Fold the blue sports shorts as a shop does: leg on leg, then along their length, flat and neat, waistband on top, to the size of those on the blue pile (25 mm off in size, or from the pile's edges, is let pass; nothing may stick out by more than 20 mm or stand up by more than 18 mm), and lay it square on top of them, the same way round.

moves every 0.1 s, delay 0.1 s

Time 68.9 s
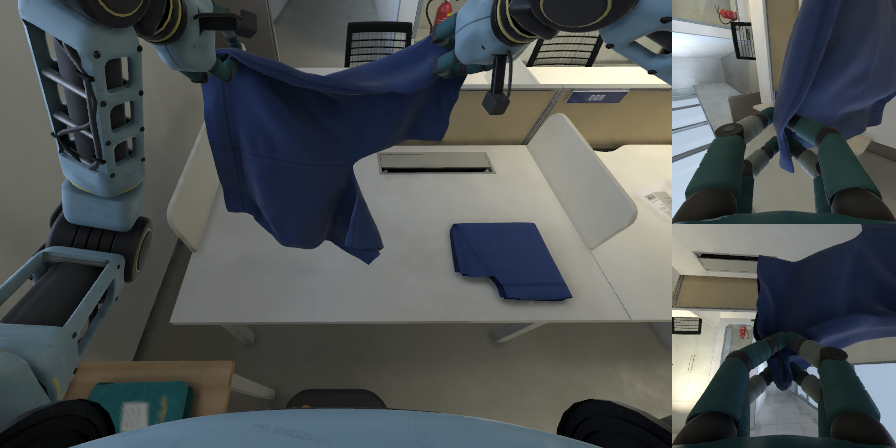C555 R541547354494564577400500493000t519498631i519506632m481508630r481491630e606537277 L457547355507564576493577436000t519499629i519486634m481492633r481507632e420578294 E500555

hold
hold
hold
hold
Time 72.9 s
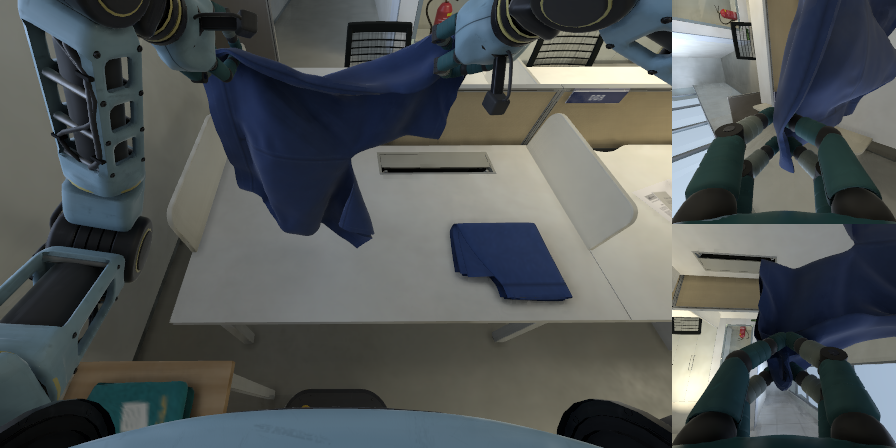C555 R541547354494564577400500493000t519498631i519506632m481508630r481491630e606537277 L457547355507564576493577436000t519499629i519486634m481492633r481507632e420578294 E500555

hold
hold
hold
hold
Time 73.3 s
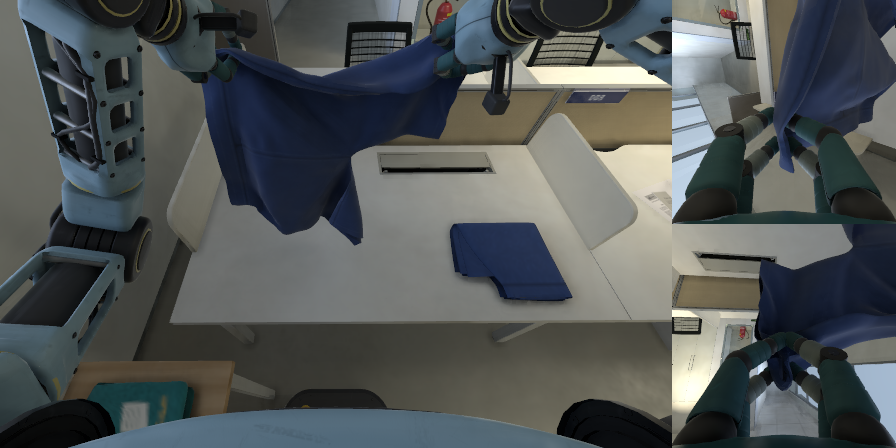C555 R541547354495564577400500493000t519498631i519506632m481508630r481491630e606537277 L457547355507564576493577436000t519499629i519486634m481492633r481507632e420578294 E500555

hold
hold
hold
hold
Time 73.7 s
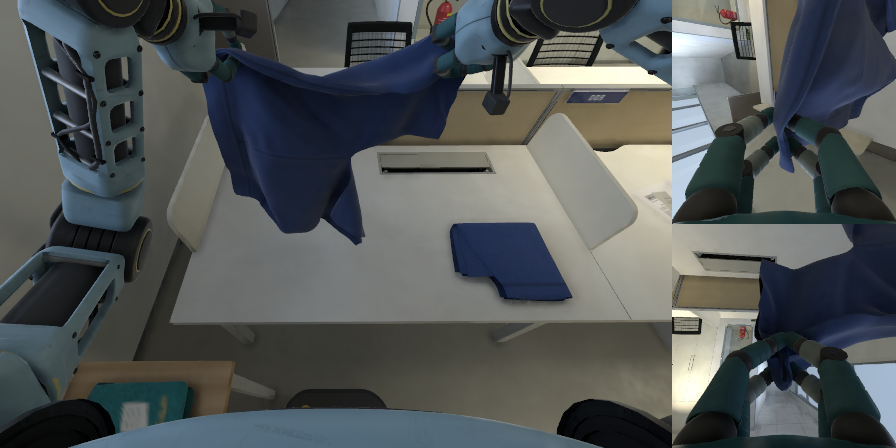C555 R541547354494564577400500493000t519498631i519506632m481508630r481491630e606537277 L457547355507564576493577436000t519499629i519486634m481492633r481507632e420578294 E500555

hold
hold
hold
hold
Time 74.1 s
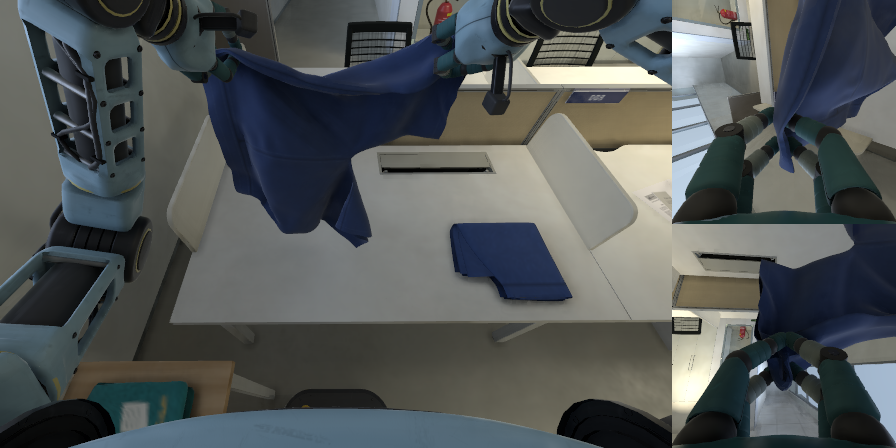C555 R541547354494564577400500493000t519498631i519506632m481508630r481491630e606537277 L457547355507564576493577436000t519499629i519486634m481492633r481507632e420578294 E500555

hold
hold
hold
hold
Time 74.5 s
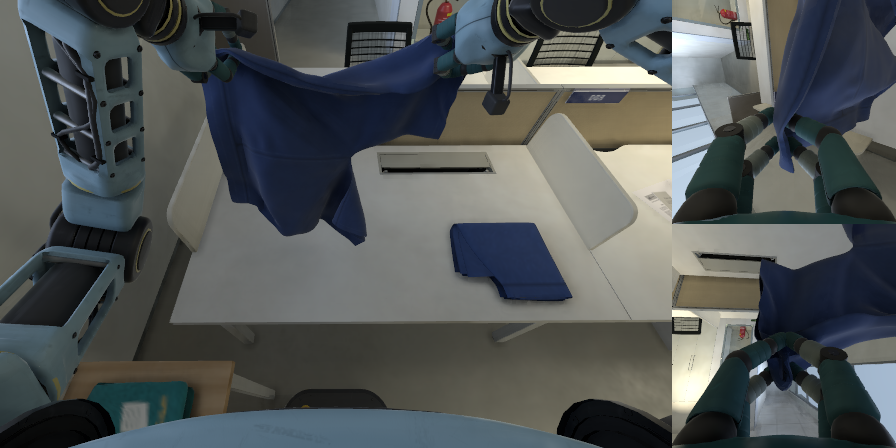C555 R541547354494564577400500493000t519498631i519506632m481508630r481491630e606537277 L457547355507564576493577436000t519499629i519486634m481492633r481507632e420578294 E500555

hold
hold
hold
hold
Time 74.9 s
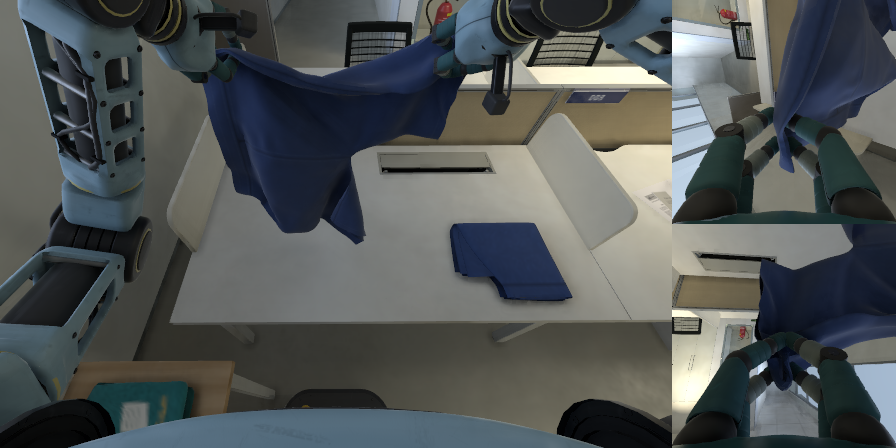C555 R541547354494564577400500493000t519498631i519506632m481508630r481491630e606537277 L457547355507564576493577436000t519499629i519486634m481492633r481507632e420578294 E500555

hold
hold
R501499497 L500499497e497498500
R502499495499500500500 L502499495499500500500e492496500
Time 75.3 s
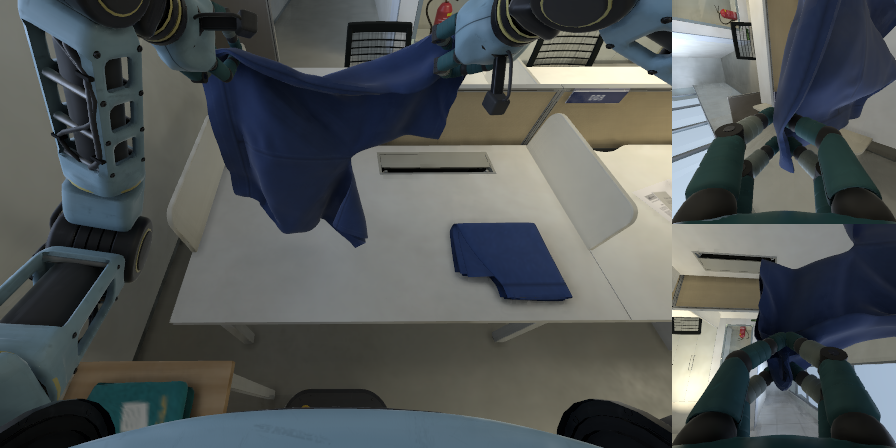C555 R541547354494564577400500493000t519498631i519506632m481508630r481491630e606537277 L457547355507564576493577436000t519499629i519486634m481492633r481507632e420578294 E500555

R505499491498500499500 L504499491e486489500
R507499488497500499500 L506499487497501500500e480484500
R510499485497500499500 L508499483496501500500e477479500
R512500482496499500500 L510499480495501500500e475476500
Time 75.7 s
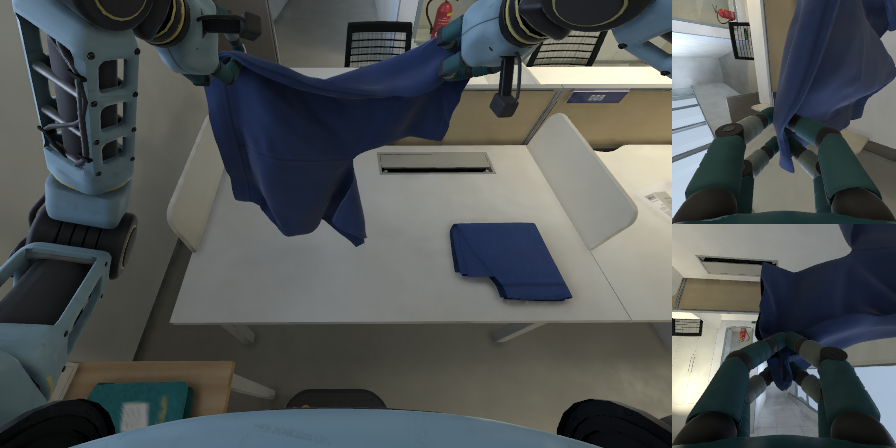C555 R542547352495566575400500493000t519498631i519506632m481508630r481491630e608537275 L458547353507566575493576435000t519499629i519486634m481492633r481507632e417575294 E500555

R514500479495499499500 L512500477494501500500e477472500
R516500477494499499500 L514500475494502500500e480470500
R517499476493499499500 L515500473493502500500e483468500
R519500475493499499500 L515500471493502500500e486468500
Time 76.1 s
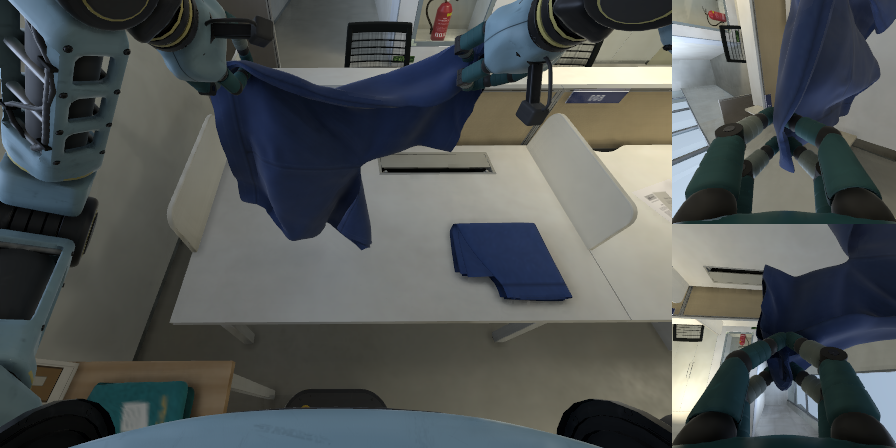C555 R547547345494570572400501491000t519498631i519506632m481508630r481491630e611538271 L462547346507570571492572431000t518499629i519486634m481492633r481507632e409567294 E500555

R520500474492499499500 L516500471492502500500e489467500
R520500473492499499500 L516500470492502501500e494469501
R519499473492499499500 L516499470492502501500e496470501
R519500473492499499500 L516500470492502500500e499472502
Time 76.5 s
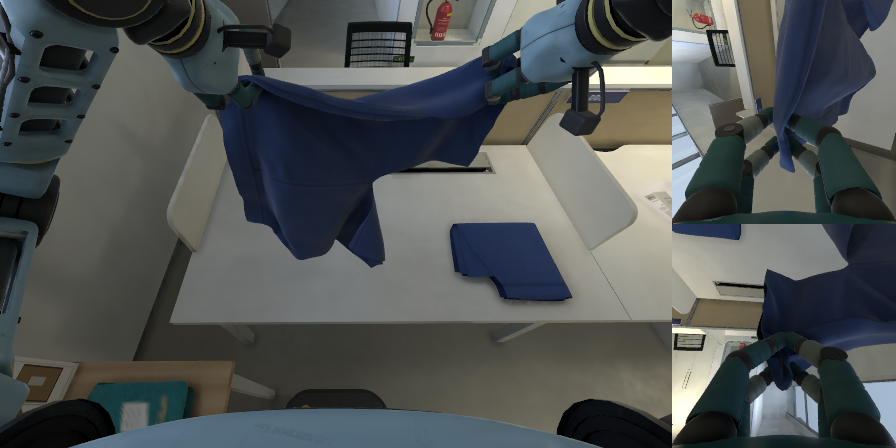C555 R553547337494576565400500490000t519498631i519506632m481508630r481491630e615538265 L468548336508575565490566425000t519499629i519486634m481492633r481507632e405556294 E500555

R518500474493499499500 L515499471492501500500e501474501
R517500476493500499500 L515500472492501500500e504478502
R516500477493500499500 L514500474493501500500e506480502
R515499479494500499500 L513500477494502500500e505485502
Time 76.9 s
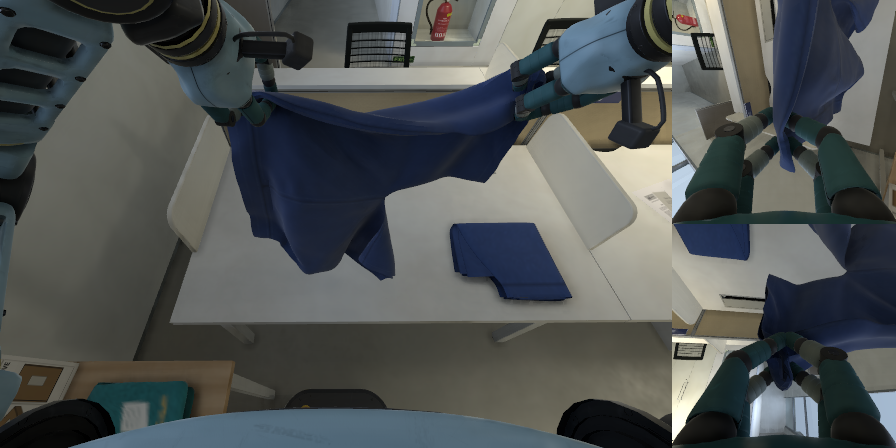C555 R560548329494580559401500489000t519498631i519506632m481508630r481491630e618539258 L473548327508580559489559420000t519499629i519486634m481492633r481508632e405547295 E500555

R513499482495499499500 L510499480495502500500e506485501
R510499485496499499500 L508499483495501500500e504488501
R507500488 L505499487496501500500e501491500
R504499491498500500500 L503499490e501491499
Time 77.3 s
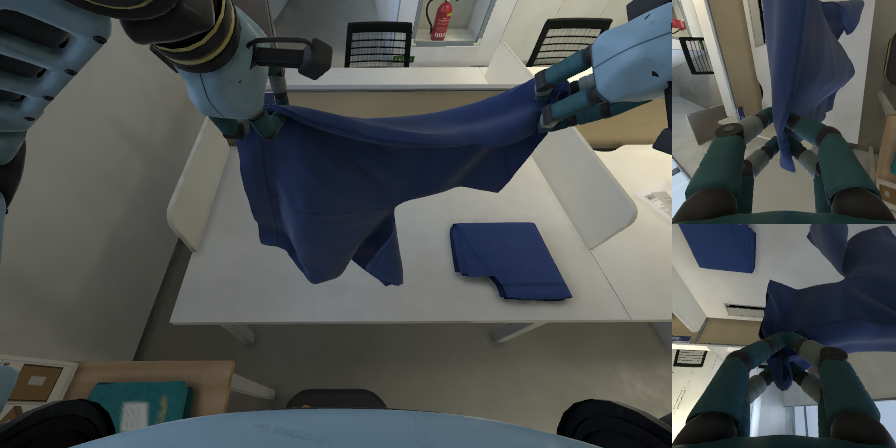C555 R564548323494584554401500488000t519498631i519506632m481508630r481491630e620540254 L476548321508584554487555417000t519499629i519486634m481492633r481508632e407542296 E500555

L501499494e499495499
R500499497499500500500 Le499497499
hold
hold
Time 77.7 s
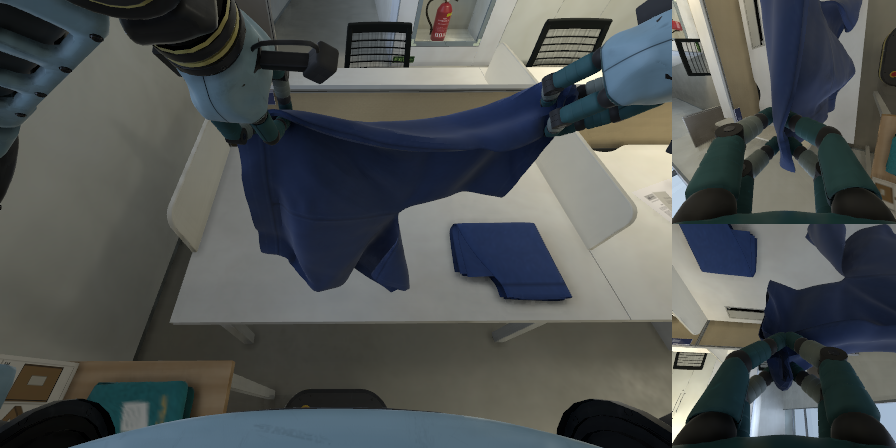C555 R565548322494585553401500488000t519498631i519506632m481508630r481491630e620540252 L477548320508584553487553417000t519499629i519486634m481492633r481508632e407540295 E500555

hold
hold
L499499498
hold
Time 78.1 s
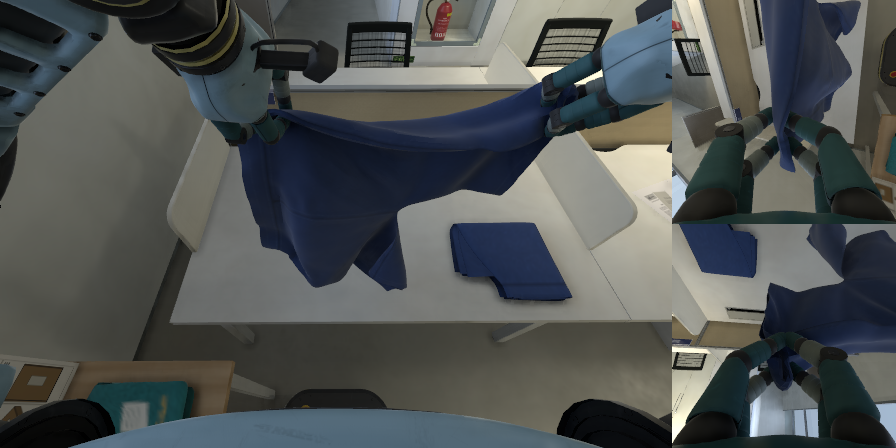C555 R565548322494585553401500488000t519498631i519506632m481508630r481491630e620540252 L477548320508585553487553417000t519499629i519486634m481492633r481508632e407540295 E500555

hold
hold
hold
hold
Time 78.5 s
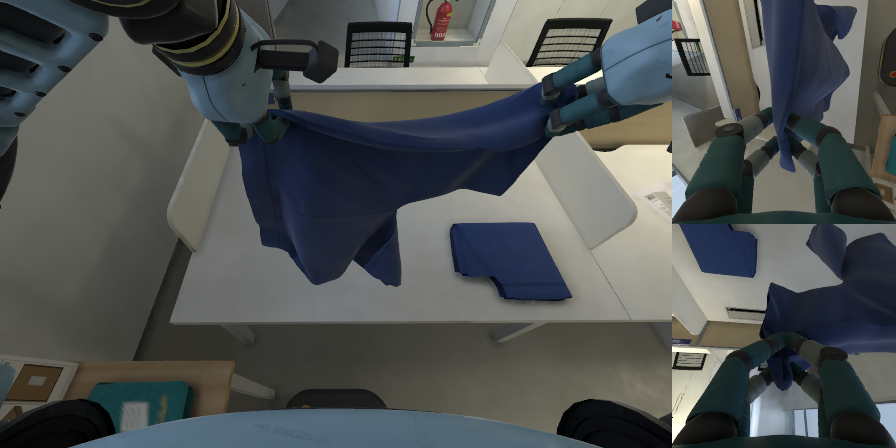C555 R565548322494585553401500488000t519498631i519506632m481508630r481491630e620540252 L477548320508585553487553417000t519499629i519486634m481492633r481508632e407540295 E500555

hold
hold
hold
hold
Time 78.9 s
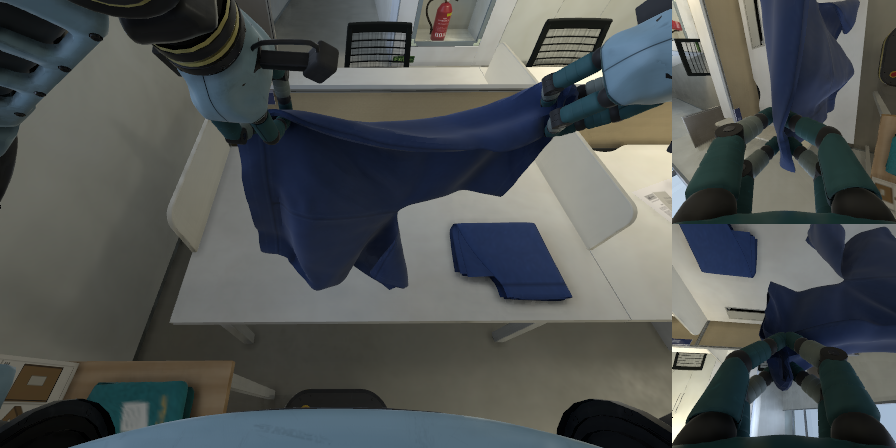C555 R565548322494585553401500488000t519498631i519506632m481508630r481491630e620540252 L477548320508585553487553417000t519499629i519486634m481492633r481508632e407540295 E500555

hold
hold
hold
hold
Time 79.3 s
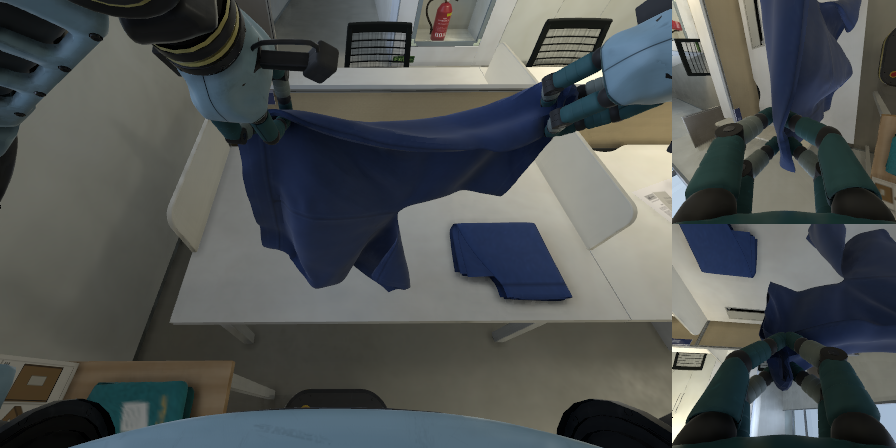C555 R565548322494585553401500488000t519498631i519506632m481508630r481491630e620540252 L477548320508585553487553417000t519499629i519486634m481492633r481508632e407540295 E500555

hold
hold
hold
hold
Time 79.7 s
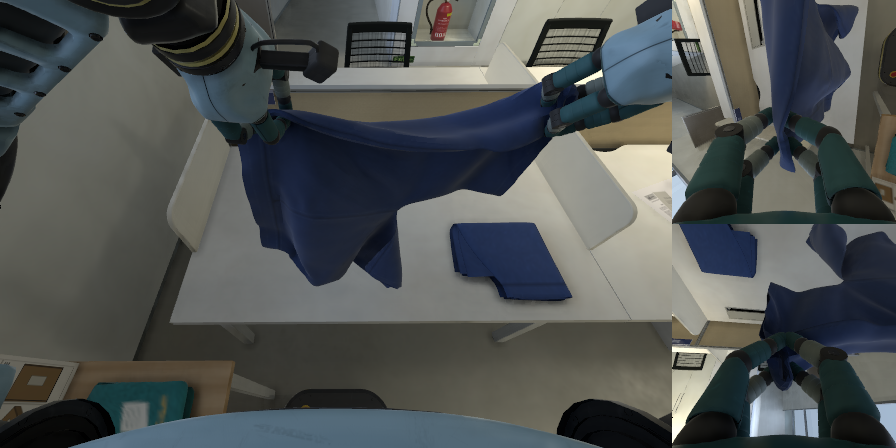C555 R565548322494585553401500488000t519498631i519506632m481508630r481491630e620540252 L477548320508585553487553417000t519499629i519486634m481492633r481508632e407540295 E500555

hold
hold
hold
hold
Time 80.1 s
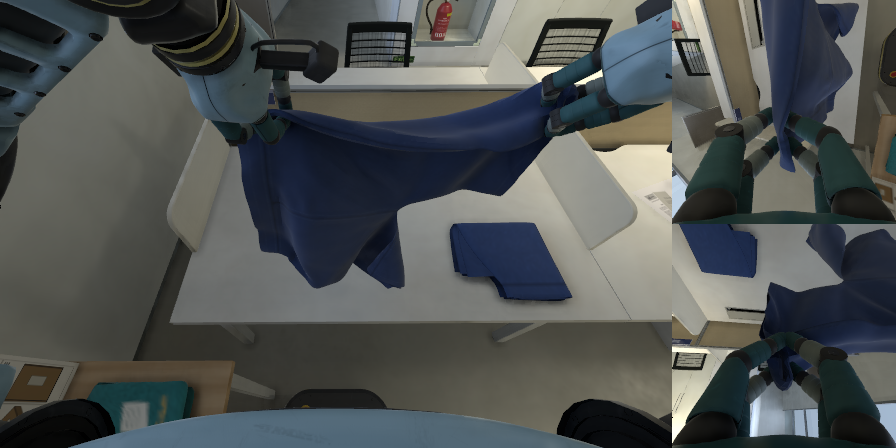C555 R565548322494585553401500488000t519498631i519506632m481508630r481491630e620540252 L477548320508585553487553417000t519499629i519486634m481492633r481508632e407540295 E500555

hold
hold
hold
hold
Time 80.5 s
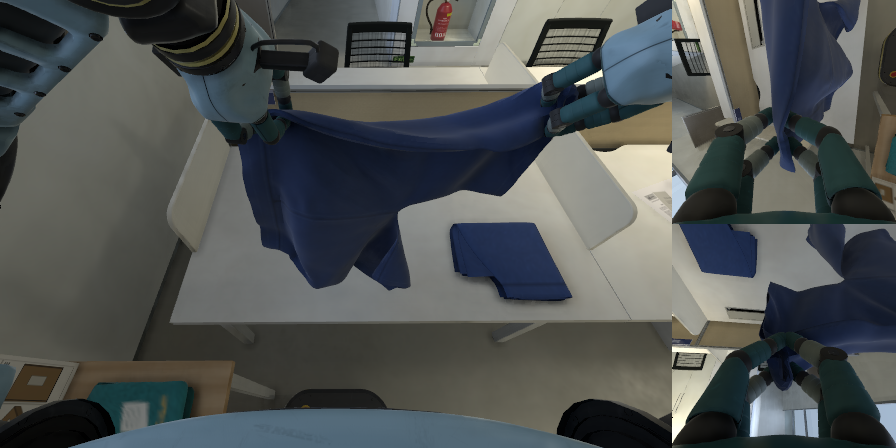C555 R565548322494585553401500488000t519498631i519506632m481508630r481491630e620540252 L477548320508585553487553417000t519499629i519486634m481492633r481508632e407540295 E500555

hold
hold
hold
hold
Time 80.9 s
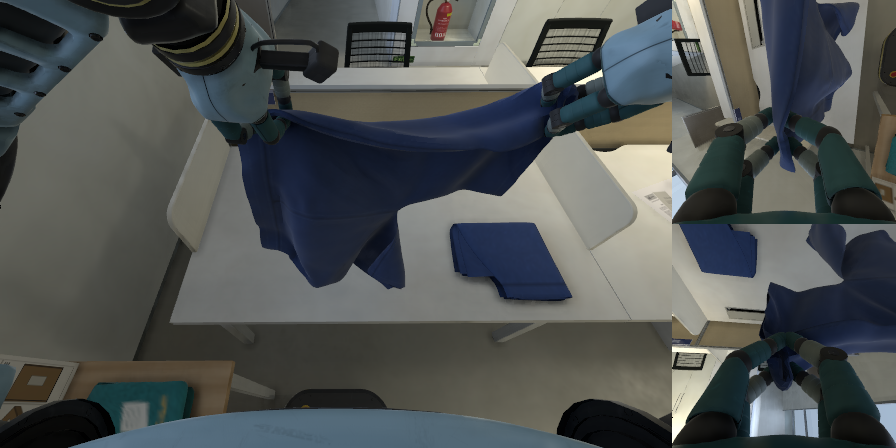C555 R565548322494585553401500488000t519498631i519506632m481508630r481491630e620540252 L477548320508585553487553417000t519499629i519486634m481492633r481508632e407540295 E500555

hold
hold
hold
hold
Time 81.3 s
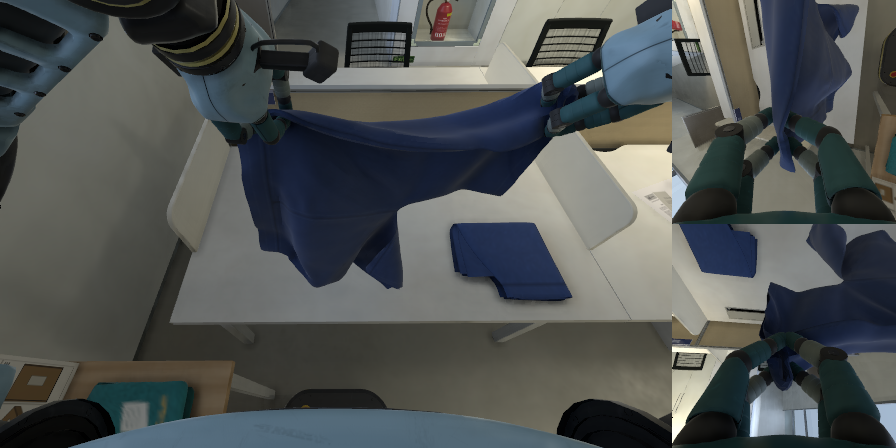C555 R565548322494585553401500488000t519498631i519506632m481508630r481491630e620540252 L477548320508585553487553417000t519499629i519486634m481492633r481508632e407540295 E500555

hold
hold
hold
hold
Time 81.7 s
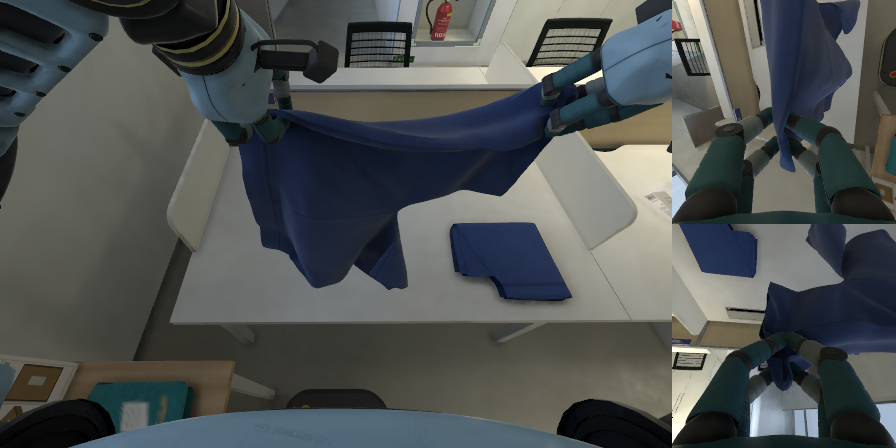C555 R565548322494585553401500488000t519498631i519506632m481508630r481491630e620540252 L477548320508585553487553417000t519499629i519486634m481492633r481508632e407540295 E500555

hold
hold
hold
hold
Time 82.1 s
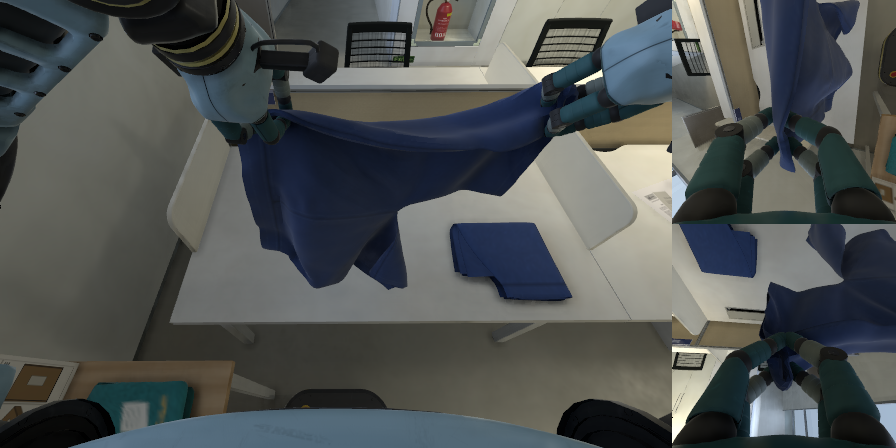C555 R565548322494585553401500488000t519498631i519506632m481508630r481491630e620540252 L477548320508585553487553417000t519499629i519486634m481492633r481508632e407540295 E500555

hold
hold
hold
hold
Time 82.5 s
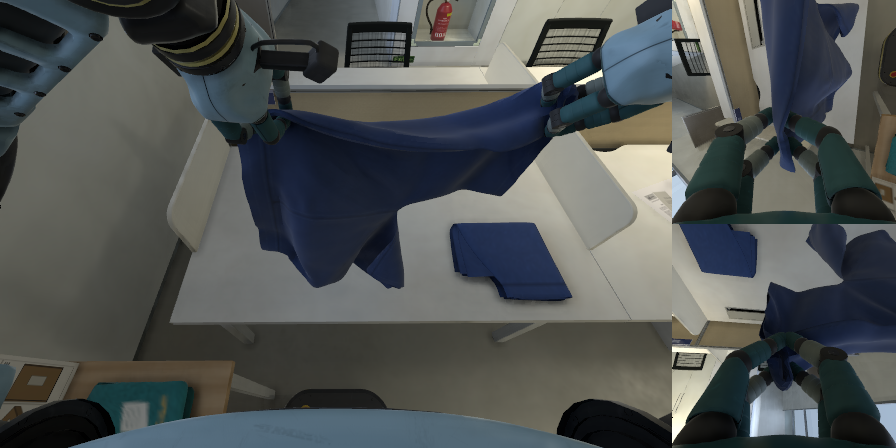C555 R565548322494585553401500488000t519498631i519506632m481508630r481491630e620540252 L477548320508585553487553417000t519499629i519486634m481492633r481508632e407540295 E500555

hold
hold
hold
hold
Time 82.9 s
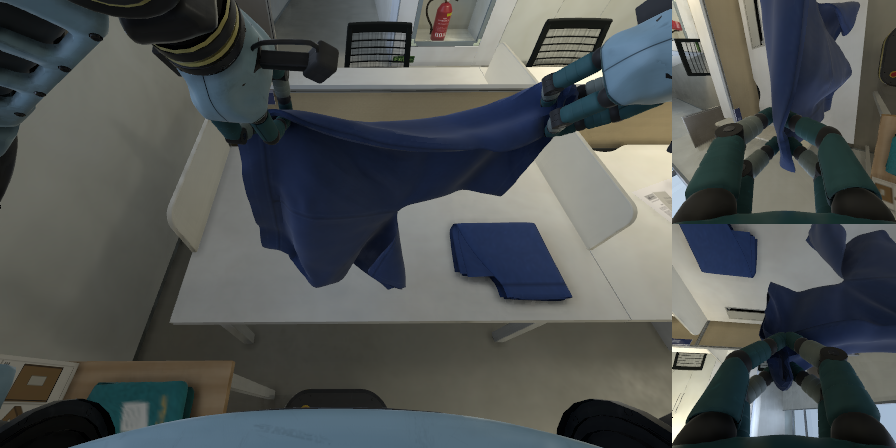C555 R565548322494585553401500488000t519498631i519506632m481508630r481491630e620540252 L477548320508585553487553417000t519499629i519486634m481492633r481508632e407540295 E500555

hold
hold
hold
hold
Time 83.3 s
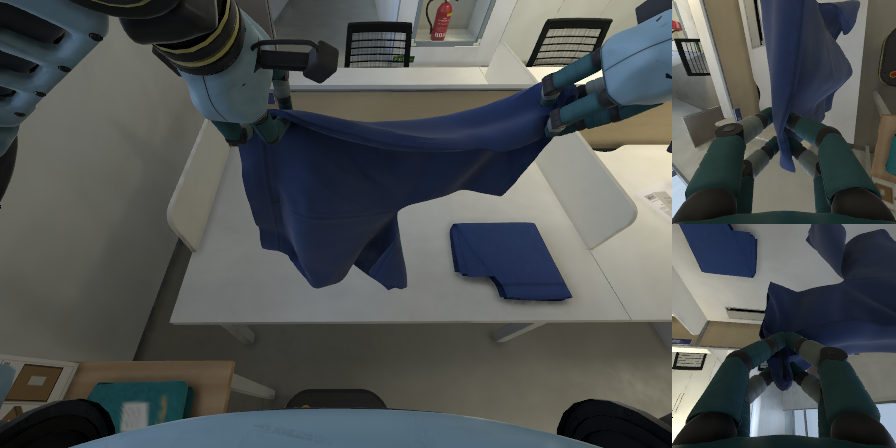C555 R565548322494585553401500488000t519498631i519506632m481508630r481491630e620540252 L477548320508585553487553417000t519499629i519486634m481492633r481508632e407540295 E500555

hold
hold
hold
hold
hold
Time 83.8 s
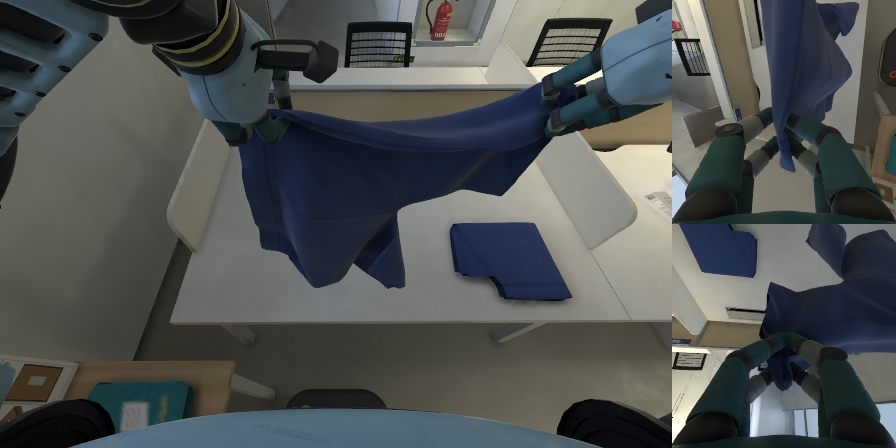C555 R565548322494585553401500488000t519498631i519506632m481508630r481491630e620540252 L477548320508585553487553417000t519499629i519486634m481492633r481508632e407540295 E500555

hold
R499504490498500499500 L499504491496499500500e498495498
R499509483496499499500 L499509484493498501500e496492497
R499514478494498499500 L499513479490497501500e494488495
R499515478494498499500 L499515478489497501500e495488495
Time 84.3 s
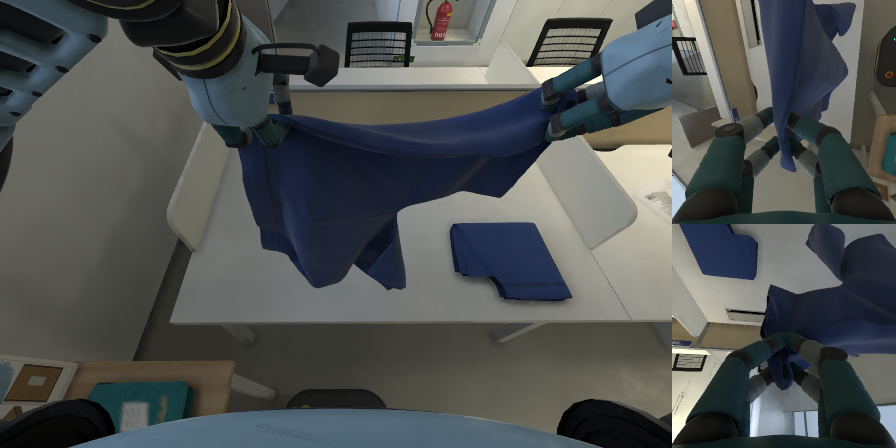C555 R565549320494586551401500488000t519498631i519506632m481508630r481491630e621540251 L477549318507586550487551415000t519499629i519486634m481492633r481508632e406539295 E500555

R498516481494498499500 L498516481490497501500e494489494
R497517487494498499500 L497517485491497501500e493491494
R496519495 L496518491493497500500e491491492
R495519501 L496519496495497500500e490492492
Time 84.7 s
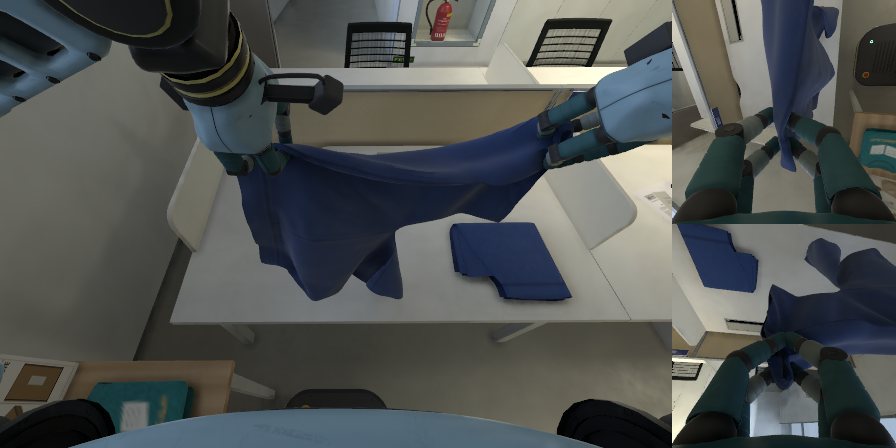C555 R564555314493589545401500485000t519498631i519506632m481508630r481491630e622542248 L477555312504591541490541409000t519499629i519486634m481492633r481508633e404535293 E500555

R494520507499499499500 L495520501497496500500e489492491
R493520511499499500500 L495521503e490494492
R493521515499499500500 L494521506499497500500e491499494
R493521516499499500500 L494521507499497499500
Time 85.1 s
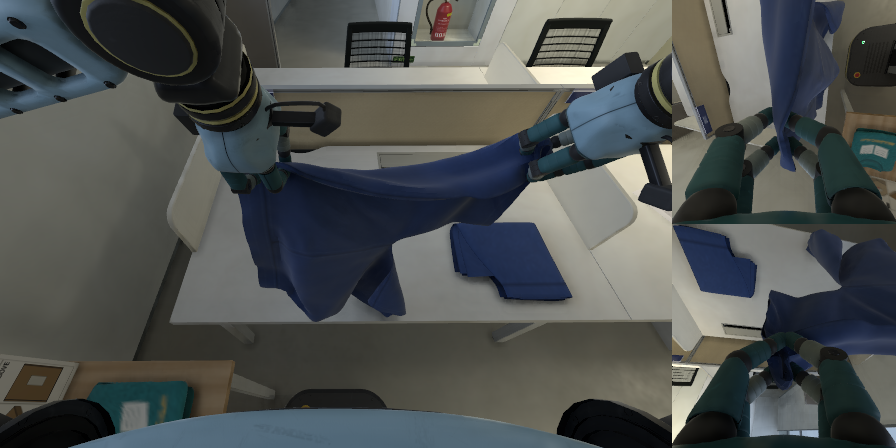C555 R563562316493590543401500484000t519498631i519506632m481508630r481491630e622543249 L476562311502593537493537407000t519499629i519486634m481492633r481508633e401532290 E500555

R493522517 L494521508499496499500
R493522517 L494521508499496499500
R493522518500499500500 L494521508499496500500
R493521517 L495522508
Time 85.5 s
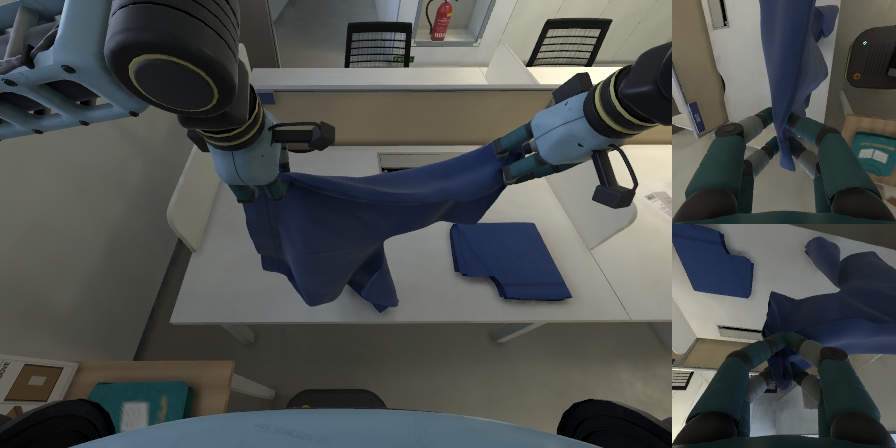C555 R561570322493591541401500483000t519498631i519506632m481508630r481491630e621544253 L474570314501593536497536407000t519499629i519486634m481492633r481508633e399535290 E500555

R493521517500499500500 L495521508500497500500
R493521517500499499500 L495521508500497500500
R493521518 L494521509500496500500
R493521518500499499500 L493521510499496500500
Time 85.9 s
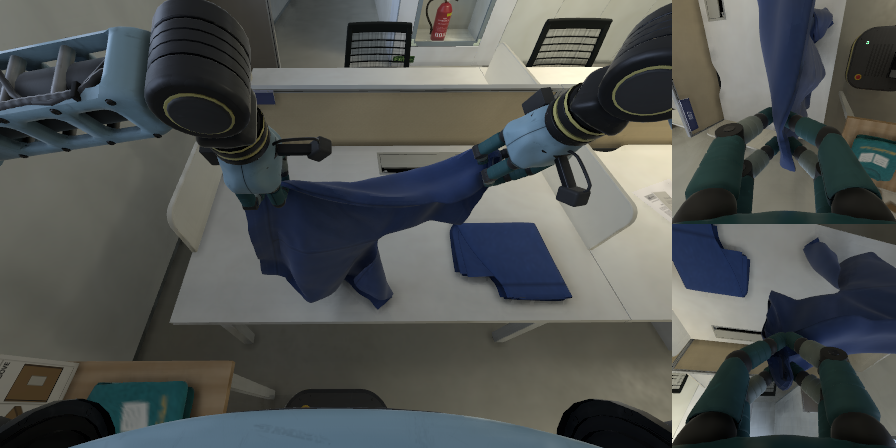C555 R559577328492591540402500482000t519498631i519506632m481508630r481491630e619545257 L473577318500594535501535406000t519499629i519486634m481492633r481508633e398538290 E500555

R492520518 L493521510
R492520518500499500500 L493520510499497500500
R493519519 L494520511500497500500
R493519519500499500500 L494519511500496499500
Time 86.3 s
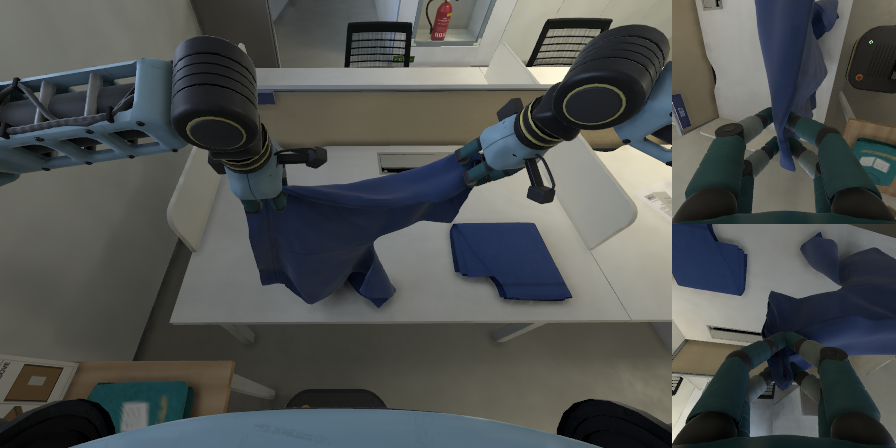C555 R557584334493592540402500481000t519498631i519506632m481508630r481491630e617547262 L471584321498594534504534406000t519499629i519486634m481492633r481508633e397542290 E500555

R493519519 L493520512500496499500
R493519520 L493519512499496499500
R492519520500499500500 L493520512499497500500
R492519520 L493519512499497500500
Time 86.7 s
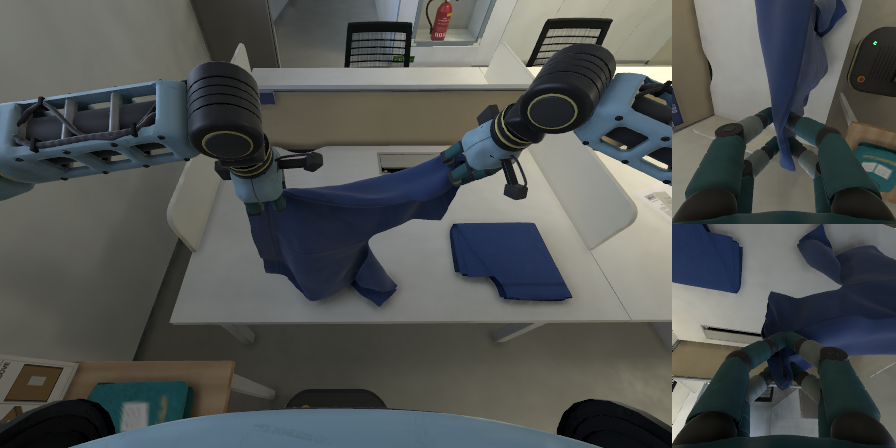C555 R555591341492592539402500480000t519498631i519506632m481508630r481491630e614549267 L469591326497594533509533406000t519499629i519486634m481492633r481508633e397545289 E500555

R493520519499499500500 L493519512500497500500
R493519519e488505516 L493519512500496500500
R493519519e487502517 L493519511500496500500
R493519519500499499500e487503516 L493519511500496500500
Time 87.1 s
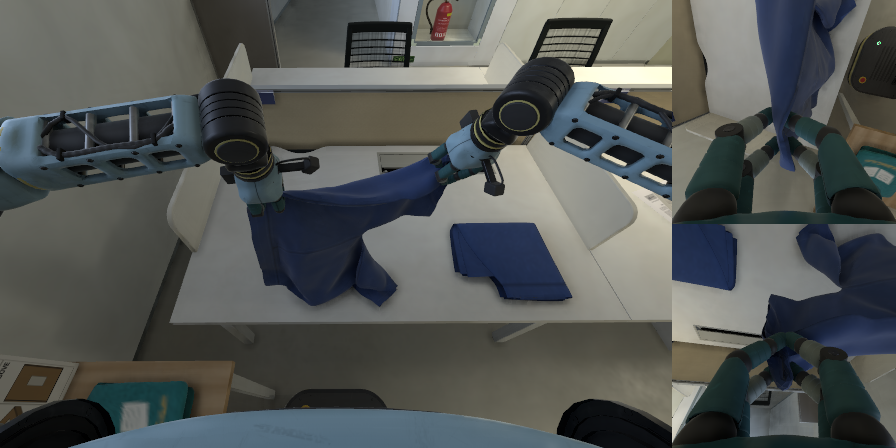C555 R552598348492592537402500479000t519498631i519506632m481508630r481491630e611552273 L467598330496595532512532406000t519499629i519486634m481492633r481508633e397548289 E500555

R493519519 L493520512500497499500
R493518520 L493519513500497499500
R493519519500500500500 L493520514499497499500
R493520519 L493519515
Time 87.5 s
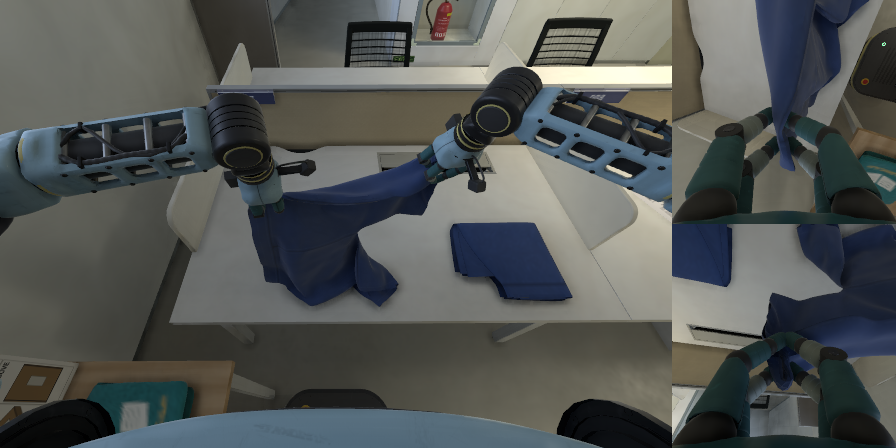C555 R550604355492593537402500478000t519498631i519506632m481508630r481491630e606553278 L465605335495595531516531406000t519499629i519486634m481492633r481508633e397551289 E500555

R493520519499500500500 L493520516498499500500
R493520519 L493519517498500500500
R493519519499500499500 L493519518498500500500
R493519519 L493519518498500499500
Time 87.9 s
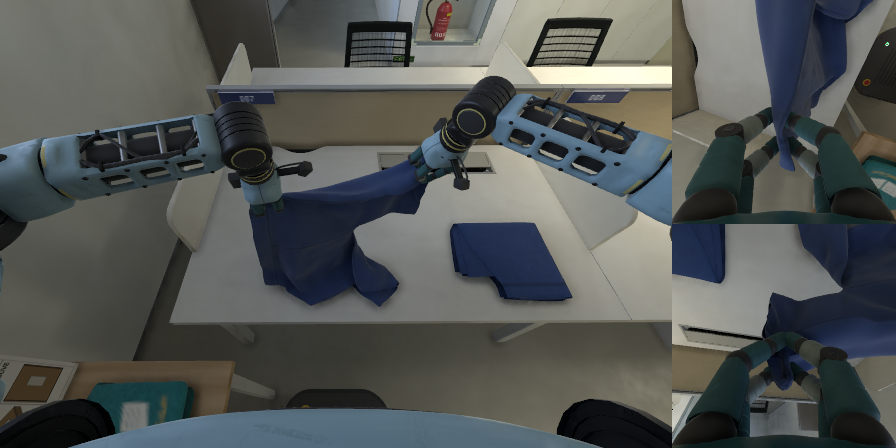C555 R548611362492593535402500478000t519498631i519506632m481508630r481491630e601556283 L463612341494596529518529406000t519499629i519486634m481492633r481508633e398554290 E500555

R493519519499500499500 L493520519498500499500
R494518518 L493519518
R496513512 L495513512499500499500
R498506506
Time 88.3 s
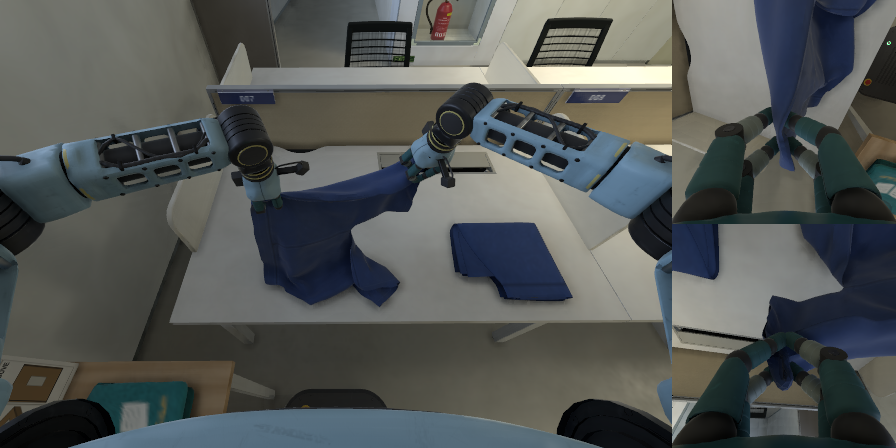C555 R546618369493594533402500478000t519498631i519506632m481508630r481491630e595559288 L461619347495596526518526405000t519499629i519486634m481492633r481508633e400557291 E500555

L499501500
hold
hold
R500499499500500500500
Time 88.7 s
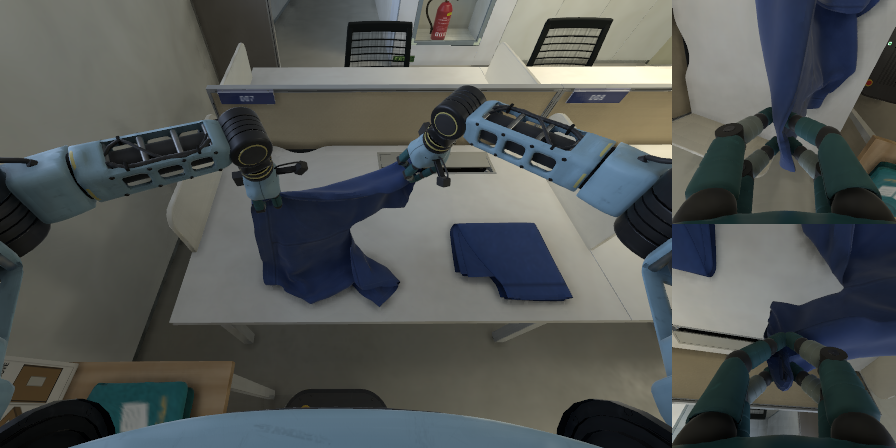C555 R546620370493594534402500478000t519498631i519506632m481508630r481491630e593559289 L460620349495597526518526405000t519499629i519486634m481492633r481508633e400558291 E500555

hold
hold
hold
hold
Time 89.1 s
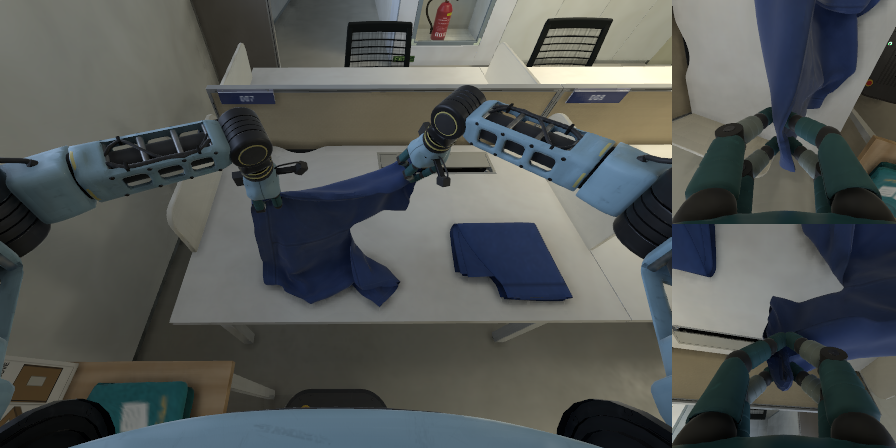C555 R546620371493594533402500478000t519498631i519506632m481508630r481491630e593559289 L460620349495597526518526405000t519499629i519486634m481492633r481508633e400558291 E500555

hold
R500499498 L501498498
hold
hold
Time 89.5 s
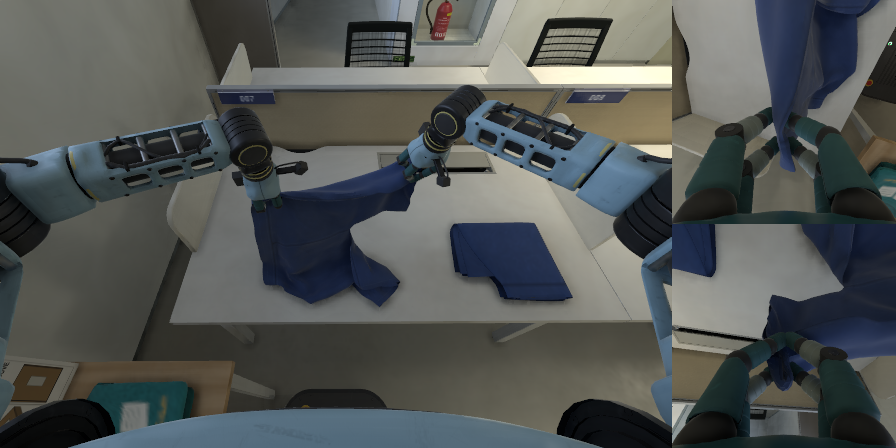C555 R546620371493594534402500478000t519498631i519506632m481508630r481491630e593559289 L461620349495597526518526405000t519499629i519486634m481492633r481508633e400558291 E500555

hold
hold
hold
hold
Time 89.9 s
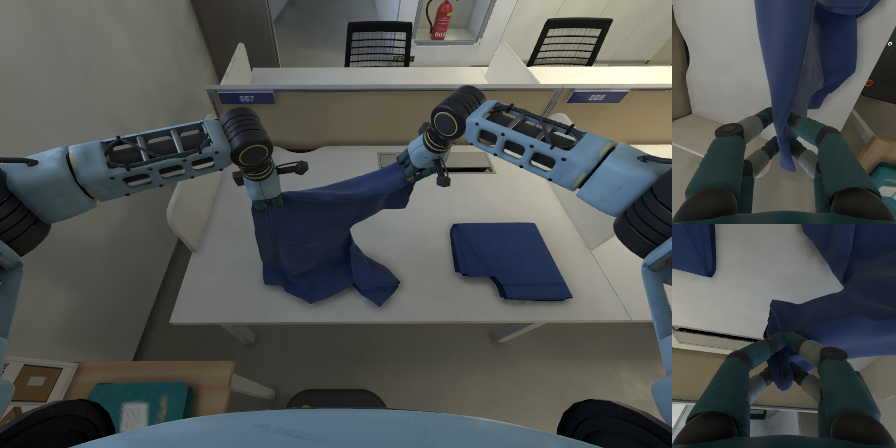C555 R546620371493594533402500478000t519498631i519506632m481508630r481491630e593559289 L461620349495597526518526405000t519499629i519486634m481492633r481508633e400558291 E500555

hold
hold
hold
hold
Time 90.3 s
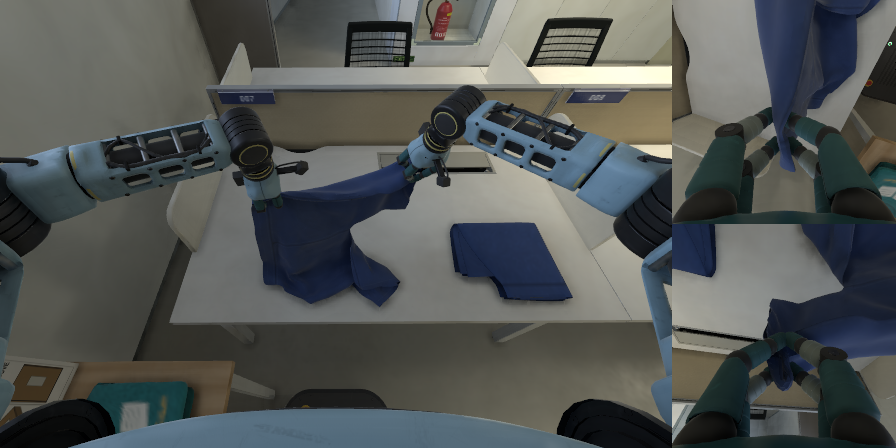C555 R546620371493594534402500478000t519498631i519506632m481508630r481491630e593559289 L461620349495597526518526405000t519499629i519486634m481492633r481508633e400558291 E500555

hold
R500499497 B501500500
R500499496 L500499496 B502500500
R500499495 L500499495 B504500500
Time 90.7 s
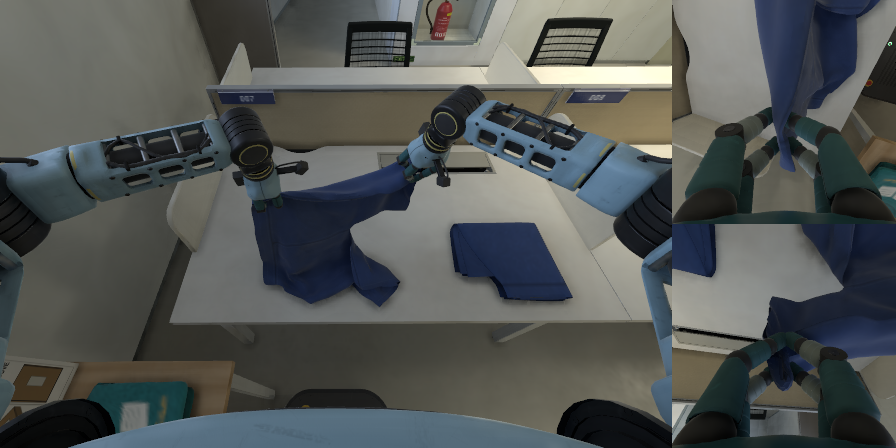C555 R545620371493594534402500478000t519498631i519506632m481508630r481491630e593559289 L461620349495597526518526405000t519499629i519486634m481492633r481508633e400558291 E500555

R500499493 L499499493 B505500500
R500499491 L499499491 B507500500
R500499489 L499499489 B509500500
R499499487 L500499487 B510500500
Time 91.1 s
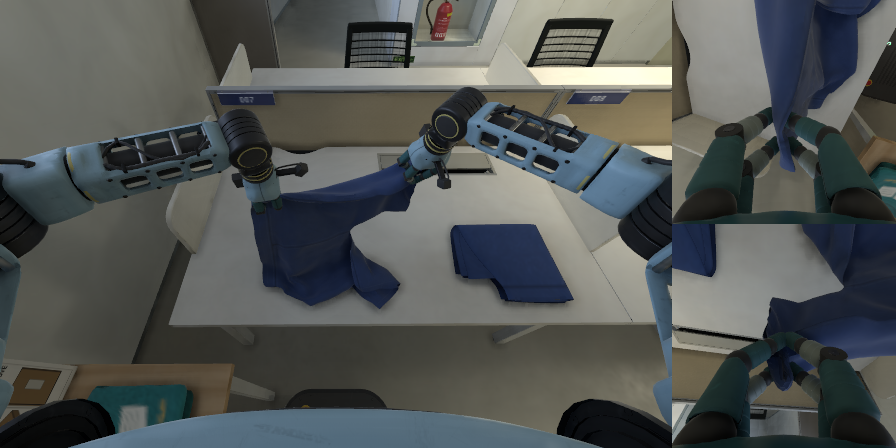C555 R546620369493594534402500478000t519498631i519506632m481508630r481491630e594559288 L461620347495597526518526405000t519499629i519486634m481492633r481508633e399558291 E500555

R500500486 L500500486 B511500500
R500500484 L500500484 B512500500
R500499482 L500499482 B514500500
R500499481 L500499481 B515500500
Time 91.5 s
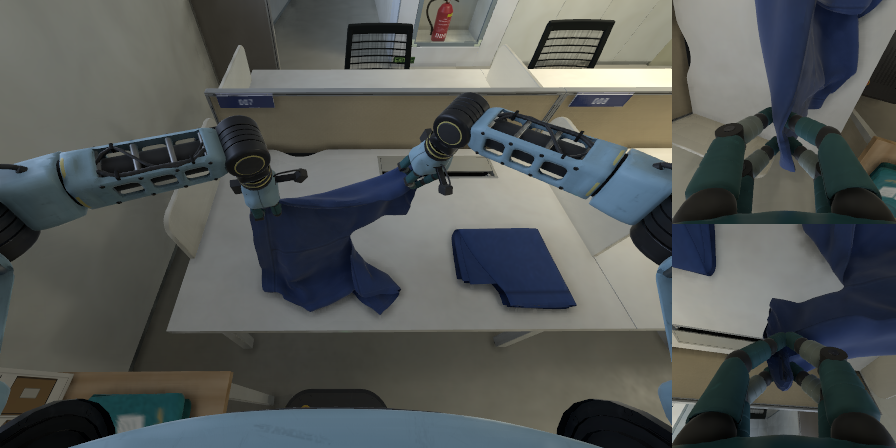C555 R545620365493594534402500478000t519498631i519506632m481508630r481491630e597559286 L461620343495596526518526405000t519499629i519486634m481492633r481508633e398558289 E500555

R500499481 L500499480e496497497 B515500499
R500499480 L500499480 B516500499
R500499478 L500499479 B516500500
R500499478 L500499478 B517500500
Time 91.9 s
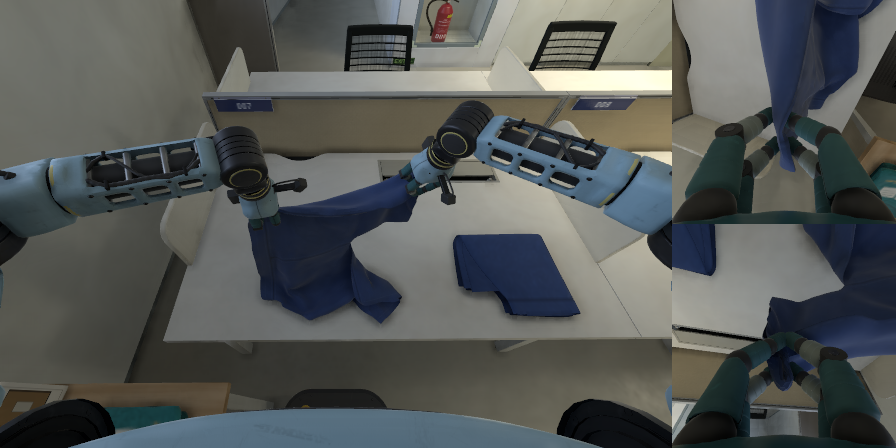C555 R545620359493594534402500478000t519498631i519506632m481508630r481491630e600559283 L461620337495596526518526405000t519499629i519486634m481492633r481508633e395558288 E500555

R500500478 L499500477 B517500500
R500500478e509497492 L499499477 B518500500
R500500478e509495492 L499500478 B517500500
R500499478e508498492 L500499478 B517500500
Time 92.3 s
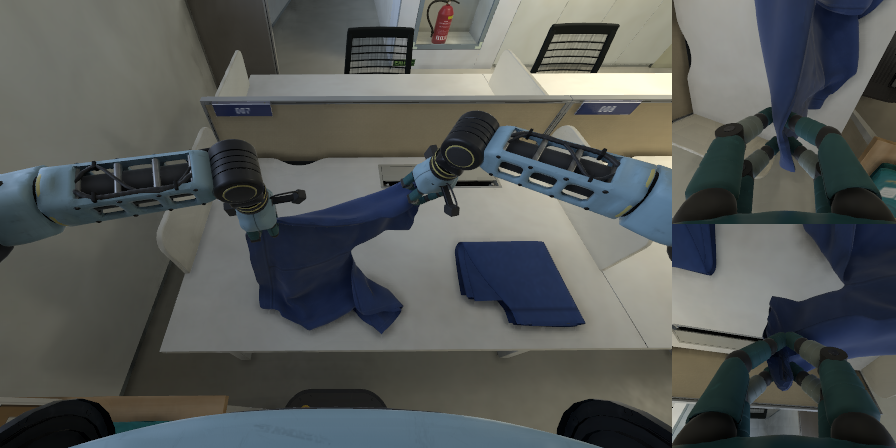C555 R545620352493594534402500478000t519498631i519506632m481508630r481491630e604559280 L460620330495596526518526405000t519499629i519486634m481492633r481508633e393558286 E500555

R500498478e508498492 L500499478 B517500500
R500499478 L500499478 B517500500
R500499479 L500500479 B515500500
R500500480 L500500481 B514500500
